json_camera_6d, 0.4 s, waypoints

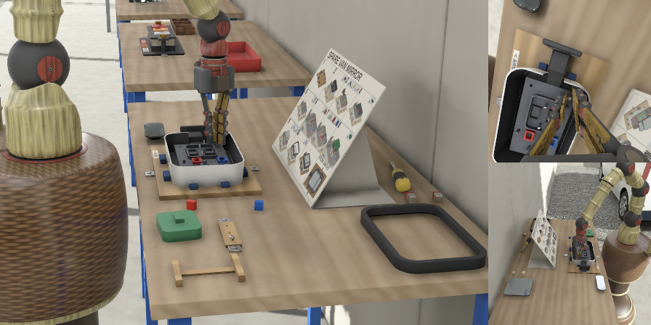R -74 -66 1984, 0 94 33, 85 -17 49, 12. Base. Camera 658, 1 -94 -33
{"arm": {"position": [-0.074, -0.066, 1.984], "rotation": [-0.520, -0.282, 0.806, 0.854, -0.170, 0.491], "gripper": 0.012}, "base": [0.000, 0.000, 0.000]}

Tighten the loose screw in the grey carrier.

{"arm": {"position": [-0.076, -0.064, 1.980], "rotation": [-0.987, -0.056, 0.151, 0.161, -0.324, 0.932], "gripper": 0.007}, "base": [0.000, 0.000, 0.000]}
